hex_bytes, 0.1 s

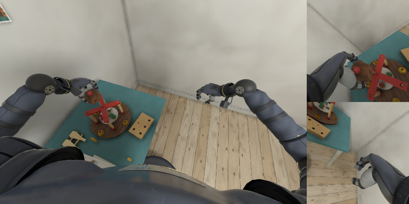R 289 554 361, 3 100 5, -71 -1 70, 30, tips 15 25 124, 24 69 125, 7 70 126, -9 40 65, -21 39 60. L -325 483 345, 0 100 1, -27 1 -96, 67, tips 15 -6 124, 24 -88 125, 6 -88 125, -10 -43 56, -22 -42 51. Base. Camera 752, 0 85 53, 100 0 0

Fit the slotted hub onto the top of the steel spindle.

800800800800800800B1480080080080080080080080080080080080080080080087181A80A80E80384474D800800800800800800800800800800800800800800800800800800
